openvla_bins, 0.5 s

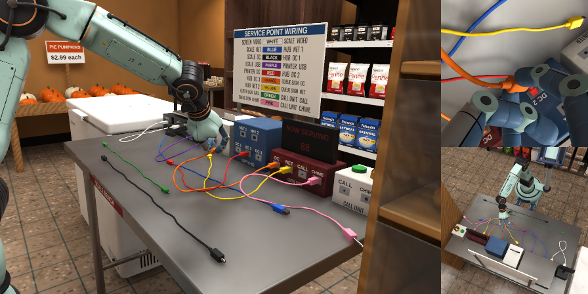R -20 8 942, 22 63 75, 32 -77 55, 19, tips 0 28 101, 12 2 143, -11 2 143. Base. Camera 1153, 1 -96 -28

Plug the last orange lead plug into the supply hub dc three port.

181 144 108 128 194 147 7 128 128 128 128 128 128 128 128 128 128 128 128
